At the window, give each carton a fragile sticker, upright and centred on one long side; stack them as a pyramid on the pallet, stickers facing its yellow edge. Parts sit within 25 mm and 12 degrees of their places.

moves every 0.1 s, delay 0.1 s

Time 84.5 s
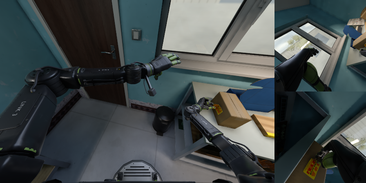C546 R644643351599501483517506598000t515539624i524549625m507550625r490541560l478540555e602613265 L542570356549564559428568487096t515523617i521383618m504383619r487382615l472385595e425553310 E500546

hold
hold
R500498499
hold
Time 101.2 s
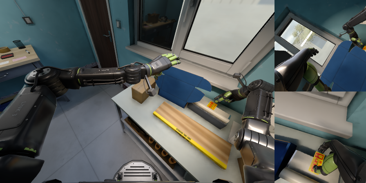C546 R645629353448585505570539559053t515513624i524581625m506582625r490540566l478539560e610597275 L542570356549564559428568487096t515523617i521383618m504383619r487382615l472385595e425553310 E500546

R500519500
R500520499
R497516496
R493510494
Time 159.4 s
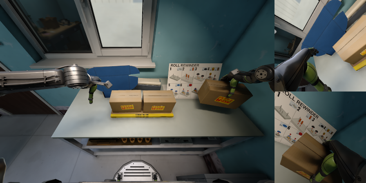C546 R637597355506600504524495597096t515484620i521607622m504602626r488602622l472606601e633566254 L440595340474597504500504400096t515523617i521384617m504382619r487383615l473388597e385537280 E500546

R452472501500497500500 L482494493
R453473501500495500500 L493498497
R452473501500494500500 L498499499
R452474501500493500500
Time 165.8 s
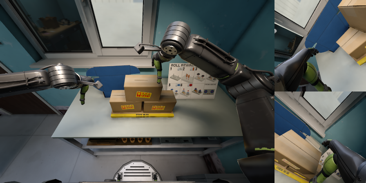C546 R530569350504600506498495600096t515477617i521617618m504618619r487618615l473612597e596552305 L434593337474596504500504400096t515523617i521384617m504382619r487383615l472387596e380539272 E500546

R547492486
R540493488
R529495491
R516497494
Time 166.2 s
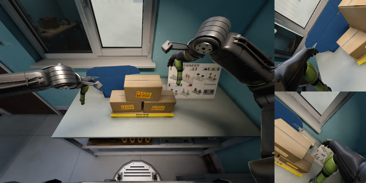C546 R549566345504600505498495600096t515477617i521617618m504618619r487618615l473612597e611554294 L434593337474596504500504400096t515523617i521384617m504382619r487383615l472387596e380539272 E500546

R506498497
R501499499500500500500
hold
R500499499
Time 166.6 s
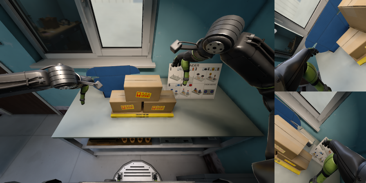C546 R554566344504600505498495600096t515477617i521617618m504618619r487618615l473612597e614554291 L434593337474596504500504400096t515523617i521384617m504382619r487383615l472387596e380539272 E500546

hold
hold
hold
hold
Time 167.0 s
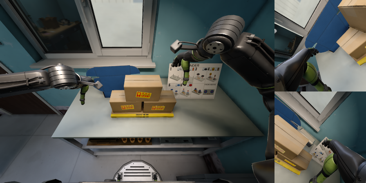C546 R553566344504600505498495600096t515477617i521617618m504618619r487618615l473612597e614554291 L434593337474596504500504400096t515523617i521384617m504382619r487383615l472387596e380539272 E500546

hold
hold
hold
hold
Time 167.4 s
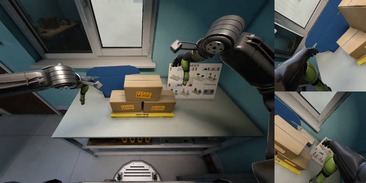C546 R553566344505600505498495600096t515477617i521617618m504618619r487618615l473612597e614554291 L434593337474596504500504400096t515523617i521384617m504382619r487383615l472387596e380539272 E500546

done
